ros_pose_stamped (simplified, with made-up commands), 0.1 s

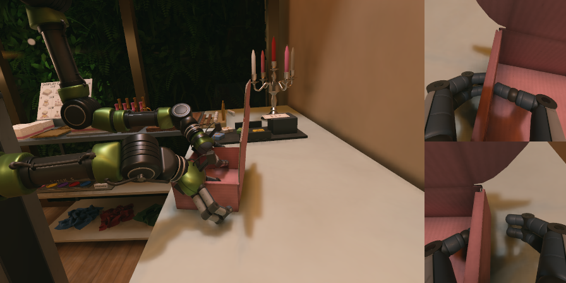R 583 -91 15, 71 -11 -70, -12 -99 3, 32, tips 0 -25 129, 12 24 131, -12 24 130. L 598 144 19, 71 -8 -70, -8 -100 3, 7, tips 0 5 123, 12 -18 132, -12 -20 132. Base. Camera 579 -550 331, -4 95 -31, 100 2 -8
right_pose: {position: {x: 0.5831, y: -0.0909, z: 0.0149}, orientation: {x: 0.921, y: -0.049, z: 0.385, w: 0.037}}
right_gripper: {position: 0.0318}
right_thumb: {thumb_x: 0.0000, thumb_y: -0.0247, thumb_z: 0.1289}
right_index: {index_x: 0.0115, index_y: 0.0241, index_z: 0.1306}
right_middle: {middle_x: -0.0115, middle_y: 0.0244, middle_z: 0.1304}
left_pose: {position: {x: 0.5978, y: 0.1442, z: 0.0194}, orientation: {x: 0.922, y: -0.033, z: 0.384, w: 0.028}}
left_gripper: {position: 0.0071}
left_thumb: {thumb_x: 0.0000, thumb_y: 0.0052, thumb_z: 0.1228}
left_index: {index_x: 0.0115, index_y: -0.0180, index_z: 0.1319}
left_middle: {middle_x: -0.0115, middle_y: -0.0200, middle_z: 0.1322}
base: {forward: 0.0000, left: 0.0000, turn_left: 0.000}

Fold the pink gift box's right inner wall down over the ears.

right_pose: {position: {x: 0.5840, y: -0.0907, z: 0.0113}, orientation: {x: 0.919, y: -0.048, z: 0.388, w: 0.040}}
right_gripper: {position: 0.0345}
right_thumb: {thumb_x: 0.0000, thumb_y: -0.0257, thumb_z: 0.1279}
right_index: {index_x: 0.0115, index_y: 0.0266, index_z: 0.1306}
right_middle: {middle_x: -0.0115, middle_y: 0.0264, middle_z: 0.1303}
left_pose: {position: {x: 0.5965, y: 0.1448, z: 0.0206}, orientation: {x: 0.922, y: -0.035, z: 0.384, w: 0.036}}
left_gripper: {position: 0.0059}
left_thumb: {thumb_x: 0.0000, thumb_y: 0.0046, thumb_z: 0.1213}
left_index: {index_x: 0.0115, index_y: -0.0190, index_z: 0.1319}
left_middle: {middle_x: -0.0115, middle_y: -0.0210, middle_z: 0.1322}
base: {forward: 0.0000, left: -0.0001, turn_left: 0.000}
